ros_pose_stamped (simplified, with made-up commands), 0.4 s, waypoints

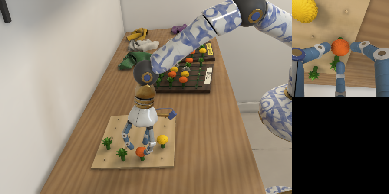R 635 219 63, 17 4 -98, 34 93 9, 42, tips 0 -29 146, 25 15 147, -26 15 147. Base. Camera 469 1045 663, 14 -88 -45, -99 -10 -11
pose: {position: {x: 0.6349, y: 0.2189, z: 0.0634}, orientation: {x: 0.177, y: 0.980, z: 0.033, w: 0.082}}
gripper: {position: 0.0424}
thumb: {thumb_x: 0.0000, thumb_y: -0.0287, thumb_z: 0.1461}
index: {index_x: 0.0254, index_y: 0.0146, index_z: 0.1468}
middle: {middle_x: -0.0255, middle_y: 0.0149, middle_z: 0.1469}
base: {forward: 0.0000, left: 0.0000, turn_left: 0.000}

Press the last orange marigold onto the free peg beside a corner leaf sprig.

pose: {position: {x: 0.6349, y: 0.2190, z: 0.0481}, orientation: {x: 0.178, y: 0.980, z: 0.033, w: 0.083}}
gripper: {position: 0.0421}
thumb: {thumb_x: 0.0000, thumb_y: -0.0286, thumb_z: 0.1460}
index: {index_x: 0.0256, index_y: 0.0147, index_z: 0.1469}
middle: {middle_x: -0.0254, middle_y: 0.0149, middle_z: 0.1469}
base: {forward: 0.0001, left: 0.0002, turn_left: 0.000}
